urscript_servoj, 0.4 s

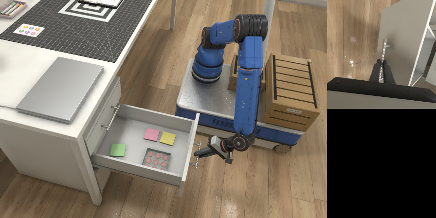R joints -108 47 99 -47 58 52, 218 659 54, 65 1 -76, 76 0 65, 12. Camera 274 1417 1247, 12 -64 -76, -97 -25 5
servoj([-1.8787, 0.8267, 1.7229, -0.8247, 1.0203, 0.9078])
rq_move(232)

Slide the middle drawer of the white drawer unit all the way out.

servoj([-1.8846, 0.8275, 1.7225, -0.8131, 1.0185, 0.9152])
rq_move(200)
